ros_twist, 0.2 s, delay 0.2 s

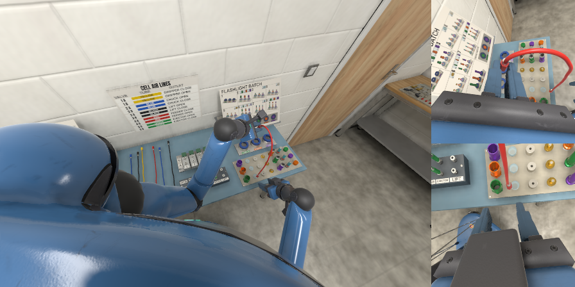R 419 -111 1034, 41 41 -82, 71 -71 0, 45. L 541 14 1272, 73 -42 -54, -68 -57 -47, 12. Base. Head 22 55. Camera 97 27 1733, 53 21 -82, 37 -93 0

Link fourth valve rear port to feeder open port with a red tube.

right_twist: {linear: {x: 0.000, y: 0.000, z: 0.000}, angular: {x: 0.00, y: 0.00, z: 0.00}}
right_gripper: {position: 0.045}
left_twist: {linear: {x: 0.000, y: 0.000, z: 0.000}, angular: {x: 0.00, y: 0.00, z: 0.00}}
left_gripper: {position: 0.000}
cmd_vel: {linear: {x: -0.135, y: 0.180}, angular: {z: 0.00}}
head: {pan: 0.00, tilt: 0.00}
